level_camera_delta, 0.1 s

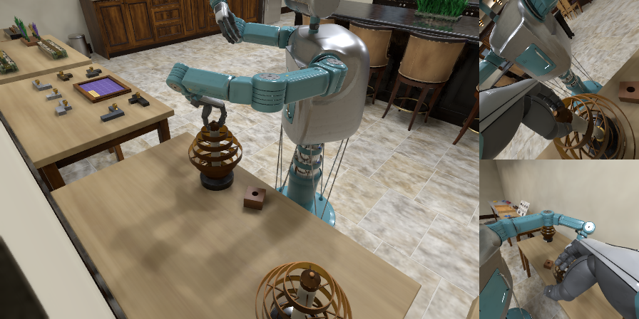R -11 288 1162, 55 82 -16, -28 0 -96, 46, tips 15 16 125, 21 77 126, 4 77 126. L -87 519 879, 0 100 0, -80 0 -61, 32, tips 14 -23 124, 21 -69 125, 5 -71 125. Base. Camera 1542, 0 61 79, 100 -1 0

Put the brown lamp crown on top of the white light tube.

R499500500500500500501t500500500i500500500m500500500 L499502500500556500485t501481496i499513497m500508497 B500500500
